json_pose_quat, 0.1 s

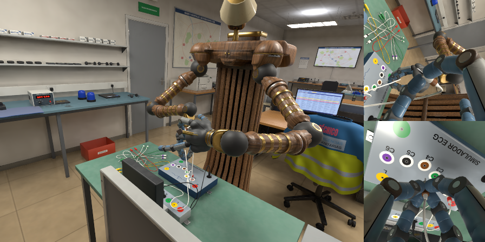R 474 15 123, 20 12 -97, 24 96 17, 5, tips 0 -12 178, 14 0 178, 0 13 179, -11 0 179. L 666 158 374, -21 -96 -21, 39 -28 88, 3, tips 0 11 162, 116 0 176, -2 -12 162, -116 0 177. Base. Camera 1219 665 661, -70 -65 -30, -69 72 5
{"right": {"position": [0.474, 0.015, 0.123], "rotation": [0.092, 0.130, 0.984, 0.073], "gripper": 0.005, "thumb": [0.000, -0.012, 0.178], "index": [0.014, 0.000, 0.178], "middle": [0.000, 0.013, 0.179], "ring": [-0.011, 0.000, 0.179]}, "left": {"position": [0.666, 0.158, 0.374], "rotation": [0.594, 0.771, 0.094, -0.209], "gripper": 0.003, "thumb": [0.000, 0.011, 0.162], "index": [0.116, 0.000, 0.176], "middle": [-0.002, -0.012, 0.162], "ring": [-0.116, 0.000, 0.177]}, "base": [0.000, 0.000, 0.000]}

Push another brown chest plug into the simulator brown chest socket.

{"right": {"position": [0.474, 0.013, 0.096], "rotation": [0.091, 0.131, 0.985, 0.070], "gripper": 0.000, "thumb": [0.000, 0.012, 0.162], "index": [-0.020, 0.000, 0.152], "middle": [-0.001, -0.022, 0.153], "ring": [0.024, 0.001, 0.152]}, "left": {"position": [0.668, 0.138, 0.338], "rotation": [0.593, 0.772, 0.095, -0.207], "gripper": 0.000, "thumb": [0.000, -0.004, 0.150], "middle": [0.000, 0.011, 0.142], "ring": [-0.117, 0.000, 0.177]}}
